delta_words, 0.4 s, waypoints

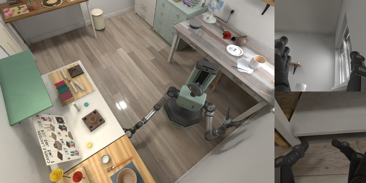R -84 1949 551, -75 43 -50, -56 0 83, 49, tips 0 -34 145, 23 102 129, 0 32 146, -23 102 129. L 921 1198 537, 26 -89 38, 64 -14 -76, 126, tips 0 76 145, 23 -74 147, 0 -74 147, -23 -74 147. Base. Camera 2105, 3 84 53, 100 -3 0

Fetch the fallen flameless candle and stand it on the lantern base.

R down 1 tipaway 0 open 1t500500500i500500500m500499500r500500500 L left 1 down 1 near 1i500500500m500500500r500500500 B540476500
